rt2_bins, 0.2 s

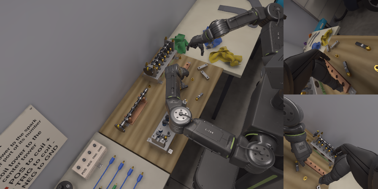R 464 -262 270, -1 0 -100, 100 -9 -1, 49, tips 13 -3 105, 12 81 105, 6 36 62, -8 34 55, -18 32 50. L 495 -176 104, 16 -7 -98, 40 92 0, 54, tips 12 6 105, 12 -84 105, 5 -37 62, -8 -34 55, -18 -33 50. Base. Camera 274 560 1108, 33 -45 -83, -88 -46 -10

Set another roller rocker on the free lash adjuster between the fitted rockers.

0 128 128 128 128 128 128 98 128 128 128 128 128 128 128 128 128 128 128 128 128 128 128 126 120 110 127 126 100 86 128 128 128 128 128 128 128 128 128 128 128 128 128 128 128 128 128 128
